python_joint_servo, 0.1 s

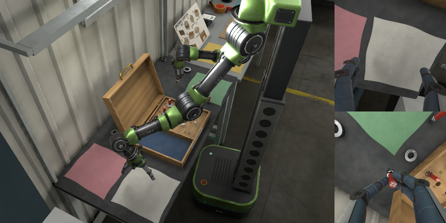R joints -27 -4 109 -40 -94 -108, 439 -120 151, 0 -1 -100, -62 79 -1, 5, tips 0 -10 145, 12 12 147, -12 12 146. L joints 41 33 50 -27 -113 -45, 442 594 105, 0 0 -100, -100 0 0, 126, tips 0 75 145, 12 -74 147, -12 -74 147. Torso joints 812. Base. Camera 84 1294 1357, 20 -66 -73, -96 -29 0
right.servo_j([-0.465, -0.077, 1.894, -0.691, -1.634, -1.880])
right.gripper.move(0.005)
right.move_thumb(0.000, -0.010, 0.145)
right.move_index(0.012, 0.012, 0.147)
right.move_middle(-0.012, 0.012, 0.146)
left.servo_j([0.712, 0.570, 0.879, -0.473, -1.972, -0.781])
left.gripper.move(0.126)
left.move_thumb(0.000, 0.075, 0.145)
left.move_index(0.012, -0.074, 0.147)
left.move_middle(-0.012, -0.074, 0.147)
torso.move(0.812)
base.move(0.000, 0.000, 0.000)

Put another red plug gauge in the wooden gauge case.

right.servo_j([-0.613, -0.029, 1.844, -0.700, -1.699, -1.800])
right.gripper.move(0.000)
right.move_thumb(0.000, 0.002, 0.139)
right.move_index(0.012, 0.001, 0.142)
right.move_middle(-0.012, 0.002, 0.142)
